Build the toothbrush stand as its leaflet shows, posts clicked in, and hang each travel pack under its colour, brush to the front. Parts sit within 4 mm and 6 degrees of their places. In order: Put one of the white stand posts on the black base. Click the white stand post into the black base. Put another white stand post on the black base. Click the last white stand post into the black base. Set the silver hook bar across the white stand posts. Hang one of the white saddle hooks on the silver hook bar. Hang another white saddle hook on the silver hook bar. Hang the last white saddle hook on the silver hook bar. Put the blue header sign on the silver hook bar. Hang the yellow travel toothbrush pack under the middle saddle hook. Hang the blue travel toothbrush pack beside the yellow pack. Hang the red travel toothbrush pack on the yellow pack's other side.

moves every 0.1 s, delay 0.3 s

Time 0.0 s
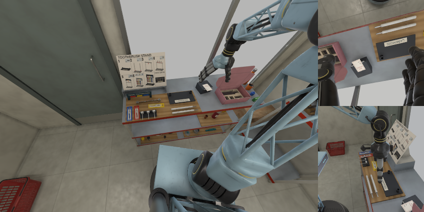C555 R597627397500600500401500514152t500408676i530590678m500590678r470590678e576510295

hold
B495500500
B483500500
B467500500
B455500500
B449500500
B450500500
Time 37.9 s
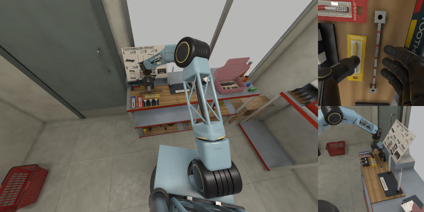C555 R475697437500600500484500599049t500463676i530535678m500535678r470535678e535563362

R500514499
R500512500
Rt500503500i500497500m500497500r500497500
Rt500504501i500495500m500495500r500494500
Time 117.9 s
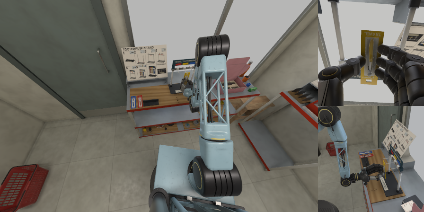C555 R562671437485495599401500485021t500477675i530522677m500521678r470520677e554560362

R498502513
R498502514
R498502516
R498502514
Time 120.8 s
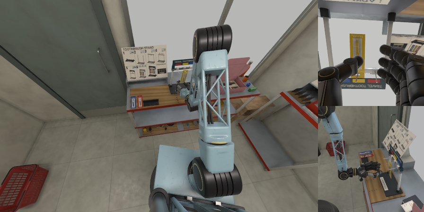C555 R550675431481518597402498481033t500471676i530527678m500527678r470527678e545548353

R450505490481498498500
R450505491481498498500
R450506492481498498500
R449507491482498497500
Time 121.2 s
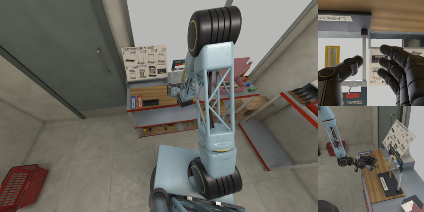C555 R529678425480545587402494480033t500471676i530527678m500527678r470527678e536534338

R449506492482499497500
R449507492482499497500
R449507492483499496500
R448507492483499496500
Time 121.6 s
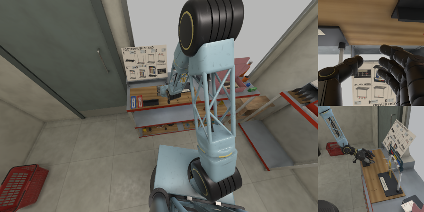C555 R507681421479567572403493479033t500471676i530527678m500527678r470527678e527528328

R447506491483500496500
R449507491483500496500
R448506490484500495500
R448507490484500495500
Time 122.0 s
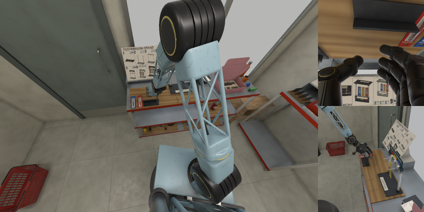C555 R484685417483584552402493479033t500471676i530527678m500527678r470527678e516528323

R448507489484501495500e466522503
R450508489484501495500
R452510488485501495500
R458512489485501495500
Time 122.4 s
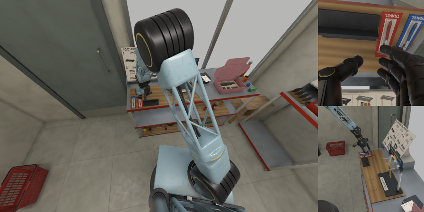C555 R462688412490595530402495481033t500471676i530527678m500527678r470527678e501535322

R470514492488501496500
R483515495492501498500
R493509497
R499502500499500500500
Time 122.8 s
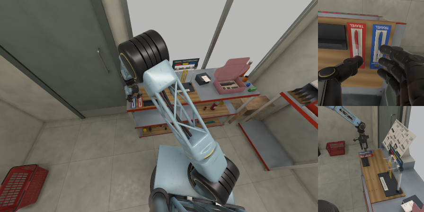C555 R441692406498600507401499484033t500471676i530527678m500527678r470527678e487547326

hold
hold
hold
hold
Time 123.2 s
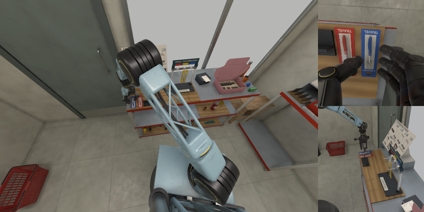C555 R437696405501600500401501485033t500471676i530527678m500527678r470527678e484554329

hold
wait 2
R502507501
R503514502499500500500
R502517501
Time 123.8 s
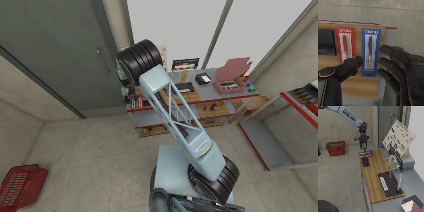C555 R437696405501600500401501485033t500471676i530527678m500527678r470527678e484554329

R501515500t500502500i500499500m500498500r500499500
R501509499i500500501m500499499r500500501
R501504500t500505499i500498500m500497499r500498500
R500501500t500502500i500498500m500498500r500498500
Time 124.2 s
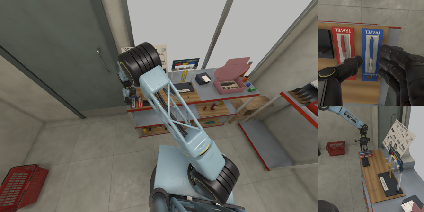C555 R437702405501600499401501485033t500471676i530527678m500527678r470527678e484557331

Rt500503499m500499500
Rt500506499i500496499m500497500r500497499
Rt500510497i500494498m500495499r500495498
Rt500510497r500494498
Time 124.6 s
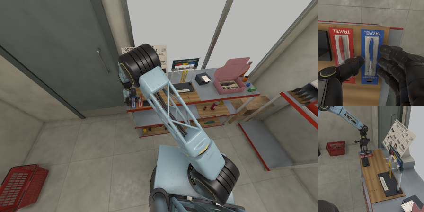C555 R437704405501600499401500485027t500474676i530525678m500524678r470525678e483558333

Rt500510497i500493498m500495499r500493498
hold
Rm500494498
hold
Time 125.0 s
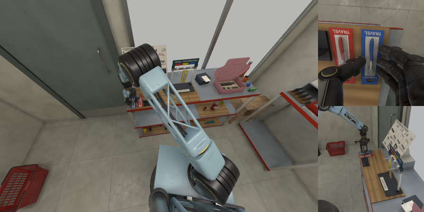C555 R437704405500600499401500485022t500478675i530523677m500523677r470523677e483558333

hold
R502487500501500500500m500494499e501491492
R505474500503500501500e505480485
R516467501508500502500
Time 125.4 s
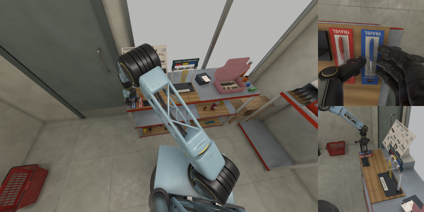C555 R437704405501600499401500485021t500478675i530523677m500522677r470523677e483558333

R529468502511500502500
R540472503513501503500
R546477505515501503500
R550482506516501503500
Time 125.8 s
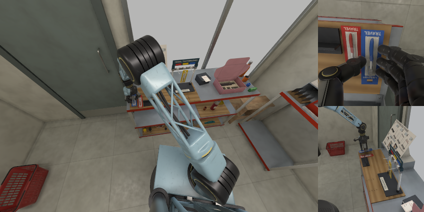C555 R442693406498600508401500485021t500478675i530523677m500522678r470522677e486550327

R551486507515501503500
R552490508515501502500
R551492508516501502500
R551493508516501502500
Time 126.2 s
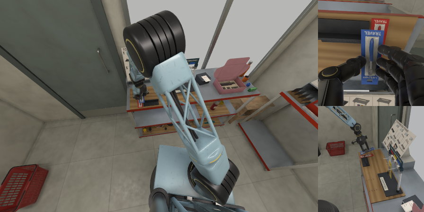C555 R462684409493595530401498486021t500478675i530522677m500522678r470522677e497534317

R552494509516501502500
R552496510516501502500e515495504
R551498510516501502500
R552498510516501502500
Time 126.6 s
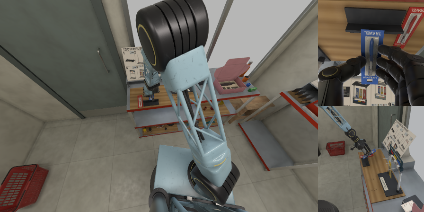C555 R487680414490584553401497486021t500478675i530522677m500522678r470522677e507526313

R552498510517501502500
R551498510517501501500
R551499510516500501500
R551498511516500502500
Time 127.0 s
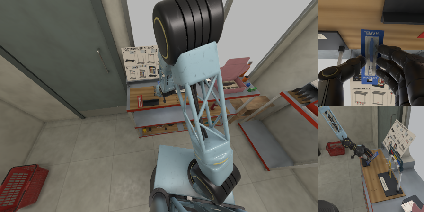C555 R510678418488568572401496487021t500478675i530522677m500522678r470522677e515526319

R552498511517500502500
R552498511517500501500
R551498511517500501500
R552497512517500501500
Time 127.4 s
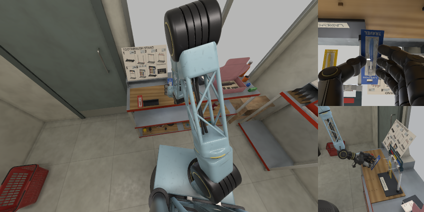C555 R529677423487551585401497486021t500478675i530522677m500522678r470522677e519531328

R551497513517500502500
R551497515517500502500
R550497516517500501500
R546496518517499501500
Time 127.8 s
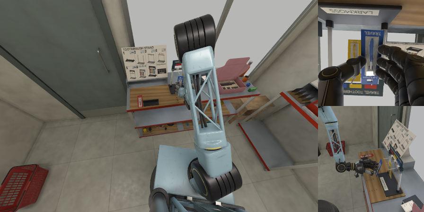C555 R551675427486529595401499486021t500478675i530522677m500522678r470522677e527542344

R540497519516499501500t500509497m500493498r500496500
R528498519512500501500
R515499517508500501500
R505500510
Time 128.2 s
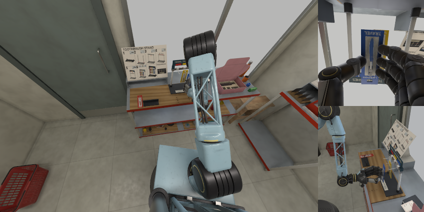C555 R572672435485506599401500485021t500478675i530522677m500522678r470522677e540558359

R502500504502500500500
R500500500
hold
hold
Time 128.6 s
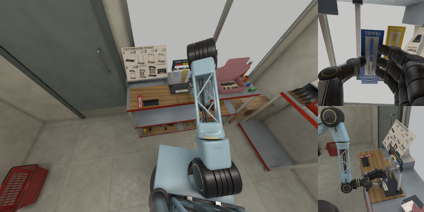C555 R578671440485496599401500485021t500478675i530522677m500522678r470522678e546566365

hold
R499500506501498501500
R498501511501495501500
R498502512
R499502512
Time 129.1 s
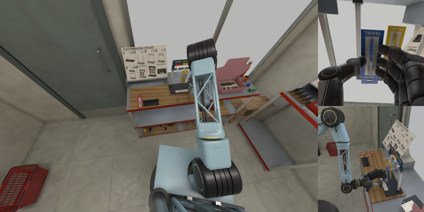C555 R578671440484495599401500484021t500478675i530522677m500522678r470522678e547568366

R498502513
R498502515500500500500
R498502513
R499502509
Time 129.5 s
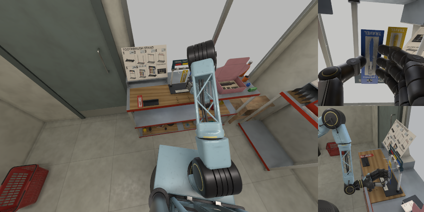C555 R577672445480494598402500480021t500478675i530522677m500522678r470522678e547569367

R499501504
hold
R500499500
hold
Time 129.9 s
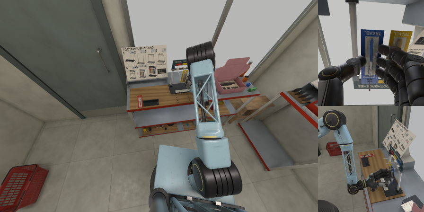C555 R576673451480494598402500480021t500478675i530522677m500522678r470522678e547571367

hold
R501500500
hold
R501500500
hold
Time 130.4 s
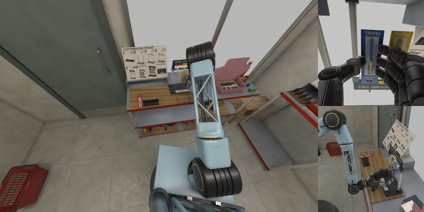C555 R576673451480494598402500480021t500478675i530522677m500522678r470522678e547571367

hold
Rt500505499i500498500m500496499r500498499
Rt500499500i500499500m500499500r500499500
Ri500501500m500501500r500501500
Rm500501500
Rt500500499i500502500m500502500r500502500
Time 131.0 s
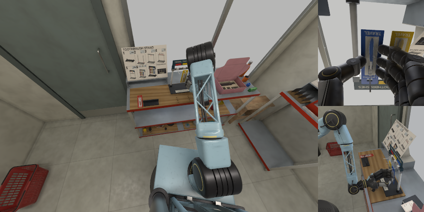C555 R576673451480494598402500480021t500477675i530523677m500522678r470522678e547571367

Rt500499500r500502500
Rt500497500i500503500m500503500r500503500
Ri500502500
Rt500497500r500502500
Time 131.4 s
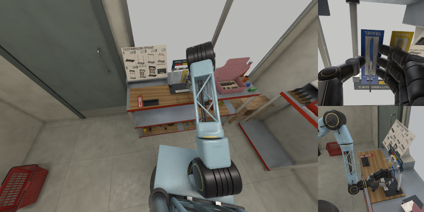C555 R576673451480494598402500480025t500476675i530524678m500524678r470524678e547571367

hold
R501500494t500498500
R504501483t500498501
R502501474498500500500
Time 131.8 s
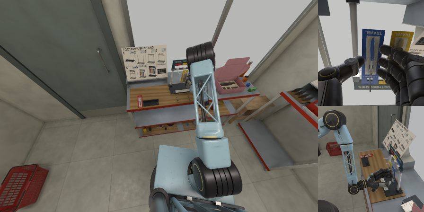C555 R576673451480494598402500480030t500473675i530526678m500526678r470527678e547571367

R495502470494500499500
R482501471489500499500
R469501475486500499500
R460501479484500498500
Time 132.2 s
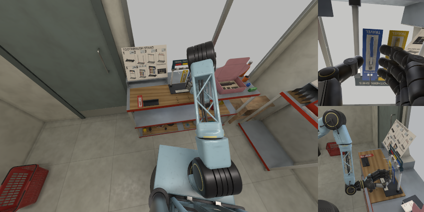C555 R577674444480495598402499480032t500471676i530526678m500526678r470527678e547570367

R456502483483501498500
R454502486482501498500
R453503488482500498500
R452503490483500498500
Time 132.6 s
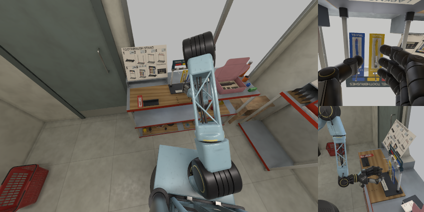C555 R565675433480514597402498481033t500471676i530526678m500526678r470527678e537557358

R452502491483501499500
R451502492483501499500
R451503492483500498500
R451504493482500497500
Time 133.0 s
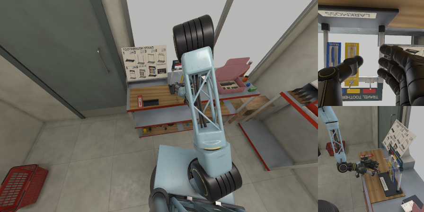C555 R545677428482539590402496482033t500471676i530526678m500527678r470527678e525541342

R452503493482500498500
R452503493483500498500
R452505493483500497500
R451506493483499497500
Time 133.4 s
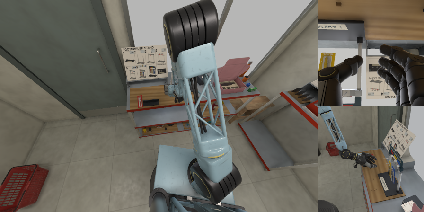C555 R521679424484563576401495484033t500471676i530526678m500527678r470527678e517529325

R452506492484499497500
R453506493484500497500
R451507492483500497500
R452508491483499497500
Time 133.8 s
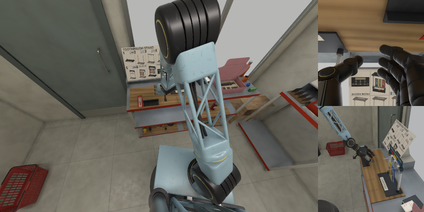C555 R500682420487580559401495484033t500471676i530526678m500527678r470527678e513527320

R454509491484499497500
R453510491484499497500
R454512490483499497500
R457514490483500497500
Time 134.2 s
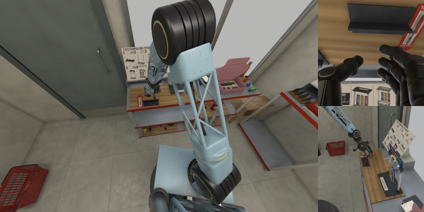C555 R479685416491592538401497485033t500471676i530526678m500527678r470527678e512531325

R461516490483500496500
R469517492485499497500e484530522
R481518496489499498500e488526518
R492513498494500499500e494518513
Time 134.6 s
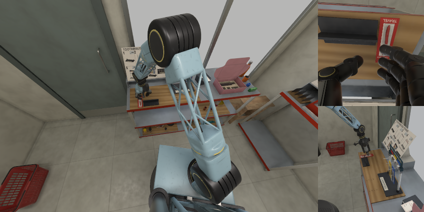C555 R462690412496598517401499485033t500471676i530526678m500527678r470527678e508539332

R498506499
hold
hold
hold
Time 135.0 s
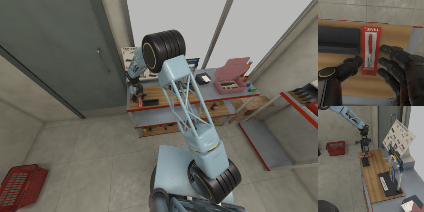C555 R452697409501600501401501485033t500471676i530526678m500527678r470527678e503549339

R500507501
R500513501
R497512501
R492506499
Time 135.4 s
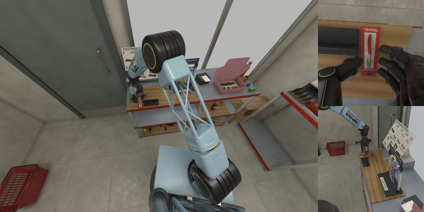C555 R452697409500600500401500485033t500471676i530526678m500527678r470527678e503550340

R488501498500500500500
R488500498
R496499496
R506497494
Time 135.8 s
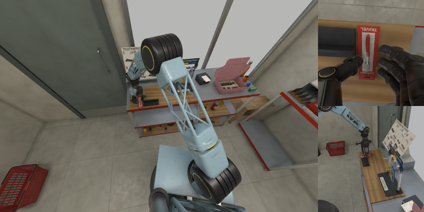C555 R451701409500600500401500485033t500471676i530526678m500527678r470527678e501553341

R507497496
hold
hold
hold
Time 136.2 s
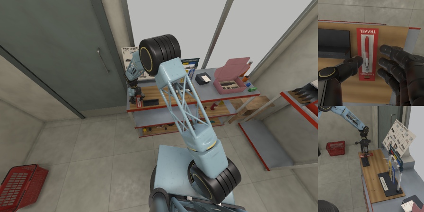C555 R449701407500600500401500485033t500471676i530526678m500527678r470527678e500552340

R502505500500499500500
R503510501499498500500t500502500i500499501m500498500r500498500
R502509501i500500501m500499500r500499500
R501504501500499500500t500506498i500498499m500498499r500497499
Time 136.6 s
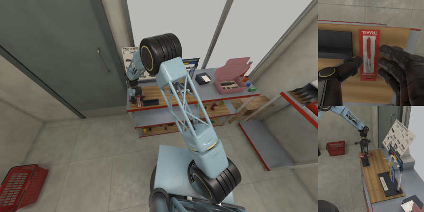C555 R449700407500600500401500485033t500471676i530526678m500527678r470527678e501552340

Rt500502500i500498500m500498500r500498500
Rt500504499i500497499r500497499
Rt500507498i500496499m500496499r500496499
Rt500511496i500494498m500495498r500494498
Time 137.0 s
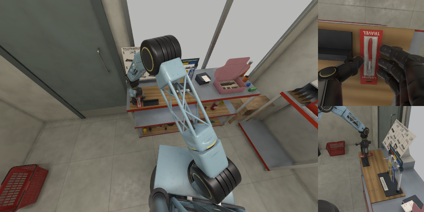C555 R450704407500600500402500483030t500473676i530526678m500525678r470526678e501554342

hold
Ri500493498m500494498r500493498
hold
hold
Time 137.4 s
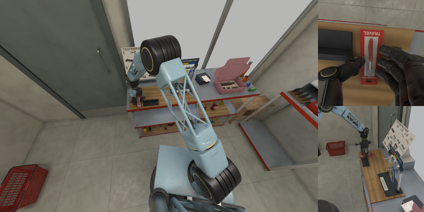C555 R450704407500600500402500482025t500476675i530524678m500524678r470524678e501554342

Rt500504499i500497499m500497499r500497499
Rt500501500i500501500m500501500r500501500
Rt500499500
Rt500499500i500501500m500501500r500501500
Rt500498500i500501500m500501500r500501500
hold
R500497499
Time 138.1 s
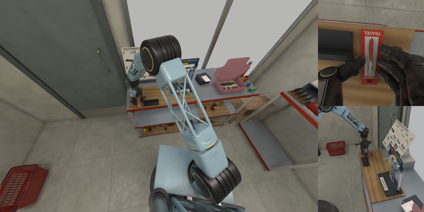C555 R450704407500600500402500482027t500475675i530525678m500525678r470525678e501554342

R500491499t500499500r500501500
R500490500t500498500
R501494500t500498501i500501500
Rt500498501m500501500
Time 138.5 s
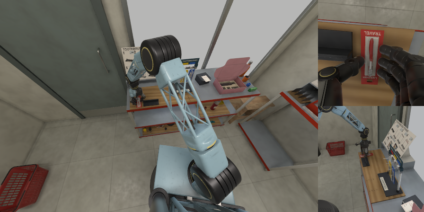C555 R450703407500600500402500482029t500474675i530526678m500526678r470526678e501553342

hold
hold
R499504500
R499508500t500502500i500498500m500499500r500498500
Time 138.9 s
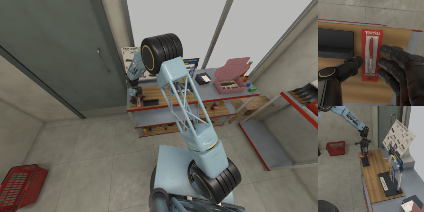C555 R450701407500600500402500482032t500472676i530527678m500527678r470527678e501552341

R499508500t500501500i500499500r500499500
R500504500t500505499i500498500m500498500r500497500
Rt500502500i500498500m500498500
Rt500503500m500499500
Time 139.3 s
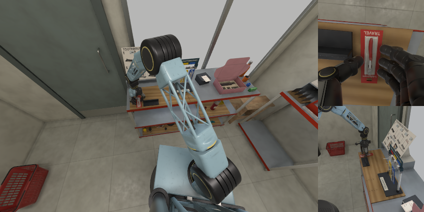C555 R450703407500600500402500482031t500472676i530526678m500527678r470526678e501554342

Rt500506498i500497499m500497499r500497499
Rt500510497i500495499m500495499r500495499
Rt500510496i500494498r500494498
Rt500510497i500493498m500494499r500493498
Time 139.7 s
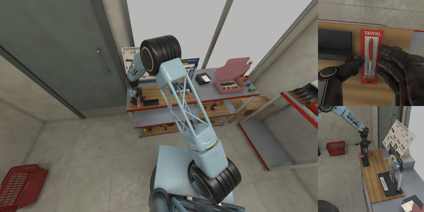C555 R450703407500600500402500482028t500474676i530525678m500525678r470525678e501554342

Rr500491497
Ri500496499
hold
Ri500496499m500495498
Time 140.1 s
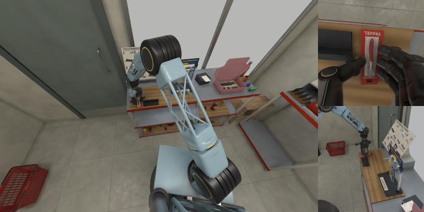C555 R450703407500600500402500482022t500477675i530522677m500522677r470525678e501554342

R500498500r500495499
R500488500501500500500
R502475500503500501500
R508463501507500502500
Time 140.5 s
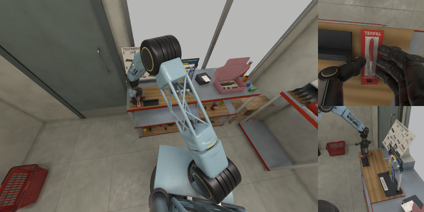C555 R450703407500600500402500482022t500477675i530522677m500522677r470522677e501554342

R516458503512499504500
R524462504516499505500
R532469505518499506500
R537476507518500506500
